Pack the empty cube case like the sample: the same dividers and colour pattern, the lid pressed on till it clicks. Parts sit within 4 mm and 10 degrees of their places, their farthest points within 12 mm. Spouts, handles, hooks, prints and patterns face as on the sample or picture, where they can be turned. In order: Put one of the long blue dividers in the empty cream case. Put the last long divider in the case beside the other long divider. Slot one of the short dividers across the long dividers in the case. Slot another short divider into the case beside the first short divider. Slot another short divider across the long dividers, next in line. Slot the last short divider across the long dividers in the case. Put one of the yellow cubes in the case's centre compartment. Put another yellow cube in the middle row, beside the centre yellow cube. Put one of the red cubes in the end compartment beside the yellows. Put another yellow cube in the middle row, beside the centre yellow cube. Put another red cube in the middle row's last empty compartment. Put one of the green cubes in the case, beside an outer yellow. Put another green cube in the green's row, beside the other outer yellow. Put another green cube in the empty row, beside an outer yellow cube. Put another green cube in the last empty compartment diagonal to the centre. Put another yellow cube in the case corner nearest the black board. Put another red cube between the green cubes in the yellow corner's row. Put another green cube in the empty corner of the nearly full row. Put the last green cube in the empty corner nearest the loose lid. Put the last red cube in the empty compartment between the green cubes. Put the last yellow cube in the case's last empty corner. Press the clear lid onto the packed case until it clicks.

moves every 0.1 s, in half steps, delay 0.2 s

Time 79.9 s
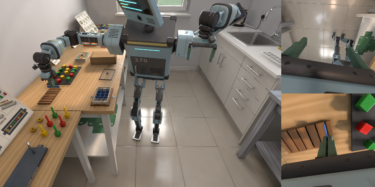C537 R348656483500600500499500600002e370594555 L581593459500600499402500519110e638544511

R582458472500502496500
R594476469
R598490467500500496500
R600498467500500496500e504472470
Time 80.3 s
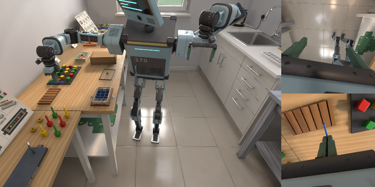C537 R362646478501600500500500600002e371591555 L581593459500600499402500519110e638544511

R600502467500500494500
R600502465
R600500465500500496500
R600500465500500496500
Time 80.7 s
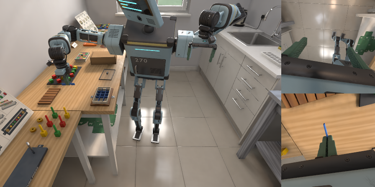C537 R384645472504600500500500600002e372584548 L581593459500600499402500519110e638545511

R600500465498502496500
R600500465498502494500
R600502467
R600502467500500496500e531474432
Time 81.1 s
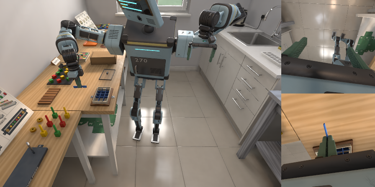C537 R406645465506600500500500600002e376574536 L581593459500600499402500519110e638544512

R598506467500500496500
R594514467498500496500
R576524474498500496500
R555532482
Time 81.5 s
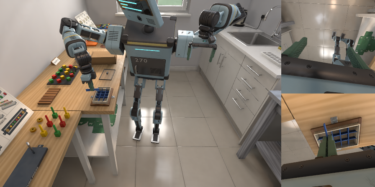C537 R427646458509600501501499600002e383567521 L581593459500600499402500519110e638544511

R527530490
R508524495
hold
R498504500
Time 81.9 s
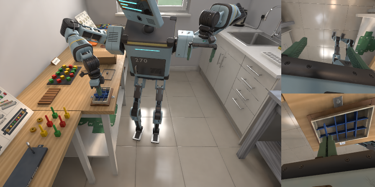C537 R437652455510599500501500600002e389566510 L581593459500600499402500519110e638545512

hold
hold
R498504500
R496510500
R498514500
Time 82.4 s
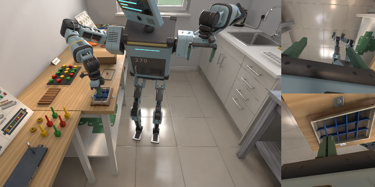C537 R437653454510599500501500600002e389567510 L581593459500600499402500519110e638545512

R498514500
R498512500500500498500
R496508500
R496508500500500506500
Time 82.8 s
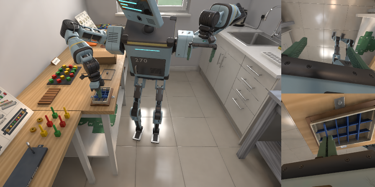C537 R437656454511599500501500600002e389568509 L581593459500600499402500519110e638545512

R498508500499500514500
R502512500499500516500e517496479
R502516500501500514500e511508479
R502520500e503514486
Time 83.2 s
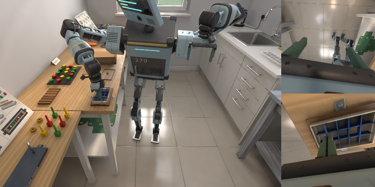C537 R436658454505600499501500600002e390567508 L581593459500600499402500519110e638545512

R500518500e499514492
R500516500e498512496
R500514500e498510496
hold
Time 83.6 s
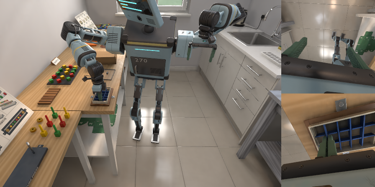C537 R436661454500600500501500600002e392570504 L581593459500600499402500519110e638544511

hold
hold
hold
R500500500500500500514
hold
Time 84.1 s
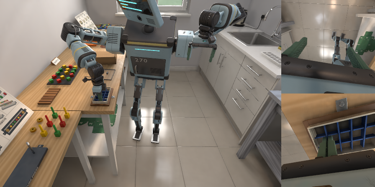C537 R436663454500600500501500600002e391571504 L581593459500600499402500519110e638544512

hold
hold
R500496500
R500488500
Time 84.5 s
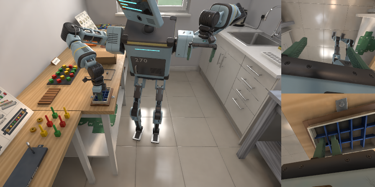C537 R436663454500600500501500600016e391571504 L581593459500600499402500519110e638544512

R500474500
R502458500
R502442500
R502428498
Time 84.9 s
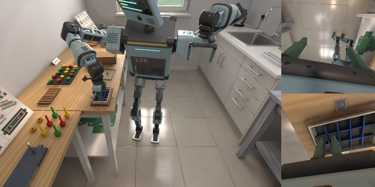C537 R436660454500600500501500600016e391570505 L581593459500600499402500519110e638544512

R506428498
R508436497
R508452497
R506470496e502492504
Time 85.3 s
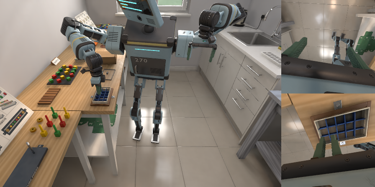C537 R437646454500600500501500600016e391563509 L581593459500600499402500519110e638544512

R504484496
hold
hold
hold
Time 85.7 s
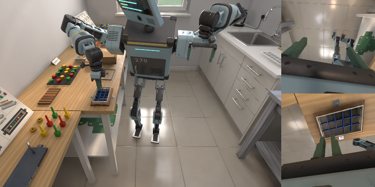C537 R438638454500600500501500600016e392561510 L581593459500600499402500519110e638545511

B496501502
B485505510
B470510519
B458514527
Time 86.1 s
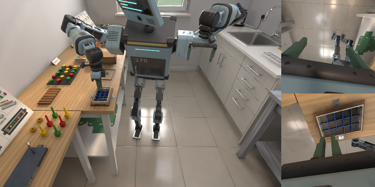C537 R439638454500600500500500600016e393561510 L582594460500600499402500518110e639544512

B451515530
B451515530
B459513525
B472509518
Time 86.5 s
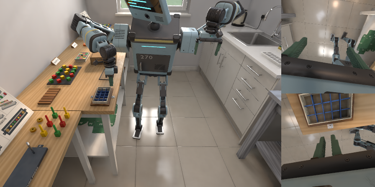C537 R457638466500600500492500600016e404561517 L600593484500600499401500510110e649544536

B488504508
hold
hold
hold
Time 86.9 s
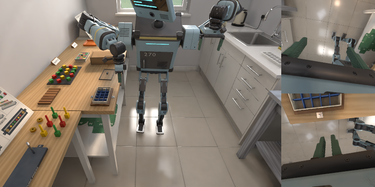C537 R467638473500600500488500599016e413561523 L608593498500600499400500506110e657545556

hold
hold
hold
hold
